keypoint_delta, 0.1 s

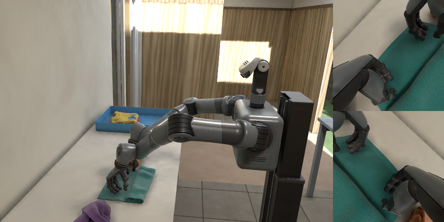R -170 772 1379, 30 95 -5, -95 29 -13, 18, tips 17 31 122, 25 64 124, 6 67 124, -14 68 121. L -190 773 1208, 30 95 -5, 87 -29 -40, 20, tips 18 -29 123, 25 -64 124, 6 -67 124, -14 -68 121. Base. Camera 1605, 1 30 95, 100 -3 0

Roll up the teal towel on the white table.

R511503498487508504476504503t499495501i500502501m500500501r500500500 L512503498477509506483501502t500499500i500500500m500501500r500499500 B500500500
